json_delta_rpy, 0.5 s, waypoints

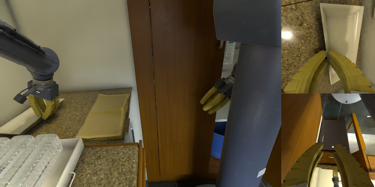R 214 4 210, 30 57 -76, -88 47 0, 31. L 390 682 299, 20 28 -94, 54 77 35, 1. Camera -290 501 639, 84 -30 -45, -38 -92 -9

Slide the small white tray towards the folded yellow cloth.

{"right": {"position": {"x": -0.1, "y": 0.1, "z": 0.1}, "rotation": {"roll": -0.1, "pitch": -0.1, "yaw": 0.1}}, "left": {"position": {"x": -31.3, "y": -22.4, "z": -2.2}, "rotation": {"roll": -0.5, "pitch": 0.2, "yaw": -13.6}, "grip": 0.00}}
